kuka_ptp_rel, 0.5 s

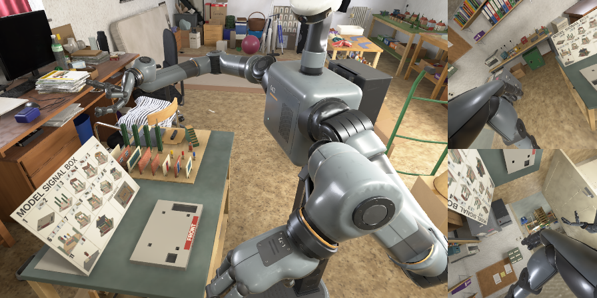R joints 48 75 -49 99 -20 23 -17, 679 -148 496, 91 38 19, -25 84 -47, 96, tips 17 -13 122, 29 106 123, 6 107 125, -13 40 67. L joints -17 58 54 131 77 -98 11, 379 486 424, 0 0 -100, -100 0 0, 96, tips 17 13 122, 29 -106 123, 6 -107 125, -18 -107 121. Torso joints 737. Base. Camera 475 682 829, -20 -80 -57, -97 23 1

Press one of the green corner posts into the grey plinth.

R: PTP_REL {A1 -19.41, A2 14.73, A3 7.80, A4 5.25, A5 32.60, A6 -23.93, A7 37.89}
L: PTP_REL {A1 -0.01, A2 -0.01, A3 -0.05, A4 -0.05, A5 -0.04, A6 0.05, A7 -0.04}
